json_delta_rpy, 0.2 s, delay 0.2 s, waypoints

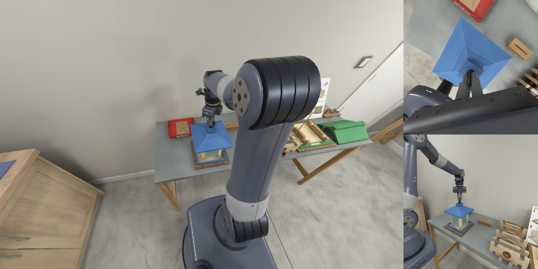R 477 -9 275, 0 0 -100, 77 -64 0, 8. Base. Head -12 50. Camera 16 137 756, 63 -13 -77, -21 -98 0

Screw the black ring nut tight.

{"arm": {"position": {"x": 0.1, "y": 0.0, "z": 0.3}, "rotation": {"roll": 0.0, "pitch": 0.0, "yaw": 0.6}, "grip": 0.28}, "base": {"forward": 0.1, "left": 0.0, "turn_left": 0.0}, "head": {"pan": -0.1, "tilt": -0.1}}
